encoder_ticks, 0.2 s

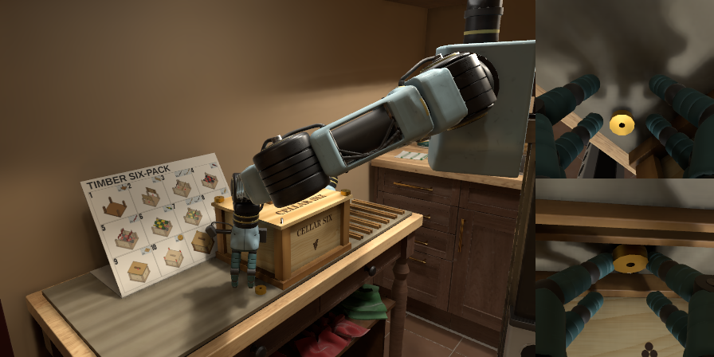R joints 39 50 -65 80 -85 52 21, 484 -193 39, 9 55 -83, -99 17 0, 21, tips 19 -14 131, 19 23 133, -19 27 131, -19 -27 131. L joints 62 43 -90 88 -116 70 -10, 492 216 58, 7 4 -100, 50 -87 0, 37, tips 19 27 131, 19 -27 131, -19 -27 131, -19 27 131. Torso joints 860. Base. Camera 16 906 533, 48 -83 -27, -87 -49 -3
2492,2612,1307,2962,1083,2635,2290,21,19,-14,131,19,23,133,-19,27,131,-19,-27,131,2758,2538,1026,3052,732,2846,1936,37,19,27,131,19,-27,131,-19,-27,131,-19,27,131,860,0,0,2048

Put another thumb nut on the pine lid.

2516,2655,1317,3030,1082,2664,2338,6,19,-6,128,19,12,131,-19,27,131,-19,-27,131,2758,2538,1026,3053,732,2847,1936,38,19,27,131,19,-27,131,-19,-27,131,-19,27,131,860,0,0,2048
